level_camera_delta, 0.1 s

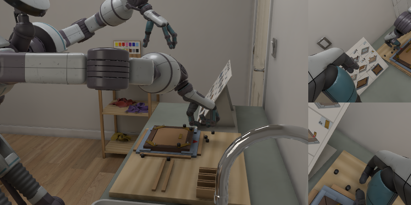R 192 500 1297, 0 100 1, 98 0 -21, 8, tips 24 38 133, 26 79 136, 9 54 93. L 17 203 1655, 0 100 0, -90 0 43, 119, tips 21 14 152, 30 -130 154, 6 -130 154. Base. Camera 574, 0 29 96, 100 2 0

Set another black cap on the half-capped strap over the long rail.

R518502523499521498501t500500500i500500500m500500500 L500501500500500500500i500500500m500500500 B500500500
